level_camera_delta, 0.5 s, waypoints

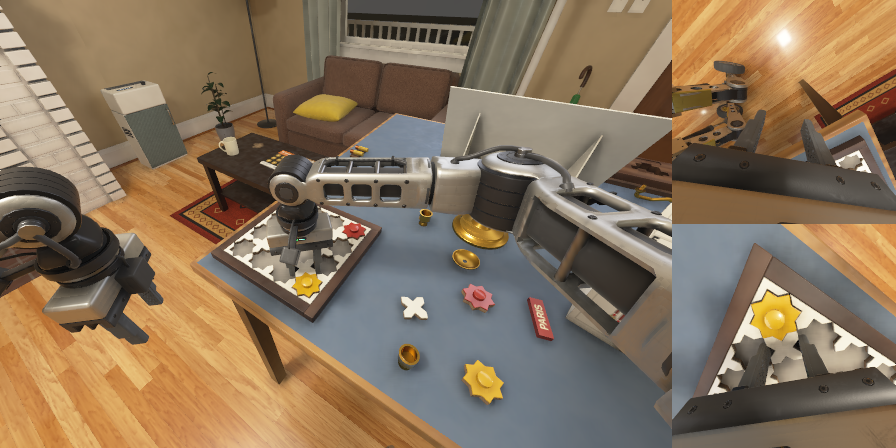R -64 419 330, 0 100 0, -98 0 -20, 40. L -284 359 190, 0 100 0, -14 0 99, 50. Base. Camera 442, 0 67 74, 100 0 0

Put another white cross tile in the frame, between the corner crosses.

R500490500500500500510 L500500500
